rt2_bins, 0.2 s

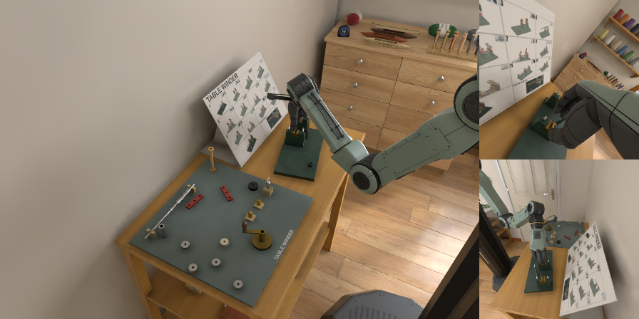R 539 -397 129, 0 -1 -100, 5 -100 1, 31, tips 20 31 149, 31 81 150, 9 82 150, -13 48 80. Base. Camera 332 761 976, 26 -70 -66, -94 -34 -2

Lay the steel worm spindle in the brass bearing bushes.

0 140 144 139 130 129 140 197 128 128 129 128 127 129 128 128 128 128 128 129 128 128 128
